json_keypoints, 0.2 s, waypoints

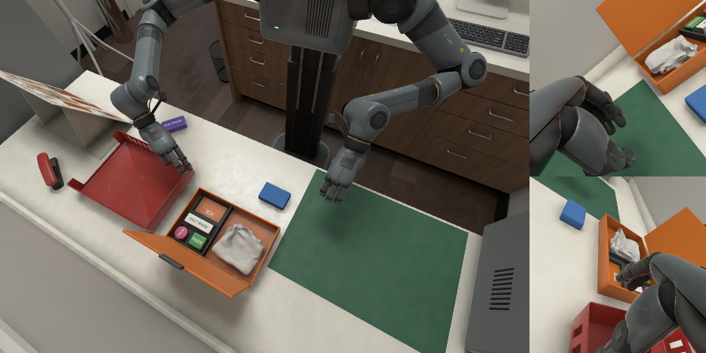R 561 -263 105, 9 8 -99, 47 88 12, 96, tips 17 -13 122, 29 106 123, 6 107 125, -13 41 66. L 498 227 129, 18 -2 -98, -98 9 -18, 27, tips 17 -25 123, 25 -68 124, 6 -69 125, -15 -69 121. Base. Camera 829 201 800, -40 -22 -89, -38 92 -5
{"right": {"points": [550.2, -272.8, 223.7, 534.4, -313.5, 97.7, 588.5, -211.8, 111.6], "thumb": [17.2, -13.1, 121.8], "index": [29.1, 106.2, 123.3], "middle": [5.6, 106.8, 124.6], "ring": [-13.1, 40.6, 66.2]}, "left": {"points": [476.5, 230.0, 246.9, 475.1, 229.2, 124.6, 521.1, 224.8, 133.1], "thumb": [16.8, -25.2, 123.5], "index": [25.5, -68.4, 124.4], "middle": [5.6, -68.8, 124.7], "ring": [-14.5, -68.7, 120.7]}, "base": [0.0, 0.0, 0.000]}

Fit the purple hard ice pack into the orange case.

{"right": {"points": [482.6, -348.1, 224.2, 488.6, -395.5, 99.8, 480.3, -280.2, 109.5], "thumb": [17.3, -13.2, 122.0], "index": [29.3, 106.5, 123.2], "middle": [5.6, 107.1, 124.6], "ring": [-13.3, 40.4, 65.6]}, "left": {"points": [476.7, 230.2, 246.7, 475.0, 228.8, 124.5, 520.5, 224.4, 132.7], "thumb": [16.7, -24.9, 123.5], "index": [25.7, -67.9, 124.5], "middle": [5.6, -68.3, 124.4], "ring": [-14.7, -68.0, 120.7]}, "base": [-0.1, -0.1, -0.001]}
